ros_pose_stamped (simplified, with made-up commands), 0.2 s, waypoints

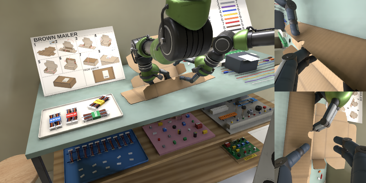R 450 26 85, 79 49 -38, 32 19 93, 54, tips 0 -33 145, 12 38 146, -12 38 146. L 475 92 26, 14 -72 -68, -11 67 -73, 11, tips 0 14 145, 12 -14 146, -12 -14 146. Base. Camera -289 479 443, 84 -27 -47, -34 -94 -8
right_pose: {position: {x: 0.4503, y: 0.0262, z: 0.0850}, orientation: {x: 0.405, y: 0.724, z: 0.489, w: 0.271}}
right_gripper: {position: 0.0540}
right_thumb: {thumb_x: 0.0000, thumb_y: -0.0332, thumb_z: 0.1451}
right_index: {index_x: 0.0115, index_y: 0.0382, index_z: 0.1462}
right_middle: {middle_x: -0.0115, middle_y: 0.0378, middle_z: 0.1463}
left_pose: {position: {x: 0.4747, y: 0.0922, z: 0.0262}, orientation: {x: -0.076, y: 0.914, z: -0.397, w: 0.042}}
left_gripper: {position: 0.0108}
left_thumb: {thumb_x: 0.0000, thumb_y: 0.0144, thumb_z: 0.1452}
left_index: {index_x: 0.0115, index_y: -0.0135, index_z: 0.1464}
left_middle: {middle_x: -0.0115, middle_y: -0.0136, middle_z: 0.1464}
base: {forward: 0.0000, left: 0.0000, turn_left: 0.000}

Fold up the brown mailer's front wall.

right_pose: {position: {x: 0.4389, y: 0.0027, z: 0.0896}, orientation: {x: 0.368, y: 0.754, z: 0.488, w: 0.239}}
right_gripper: {position: 0.0602}
right_thumb: {thumb_x: 0.0000, thumb_y: -0.0396, thumb_z: 0.1460}
right_index: {index_x: 0.0115, index_y: 0.0385, index_z: 0.1463}
right_middle: {middle_x: -0.0115, middle_y: 0.0385, middle_z: 0.1463}
left_pose: {position: {x: 0.4696, y: 0.0914, z: 0.0173}, orientation: {x: -0.079, y: 0.914, z: -0.397, w: 0.034}}
left_gripper: {position: 0.0349}
left_thumb: {thumb_x: 0.0000, thumb_y: 0.0373, thumb_z: 0.1500}
left_index: {index_x: 0.0115, index_y: -0.0136, index_z: 0.1465}
left_middle: {middle_x: -0.0115, middle_y: -0.0136, middle_z: 0.1465}
base: {forward: -0.0002, left: 0.0000, turn_left: 0.000}
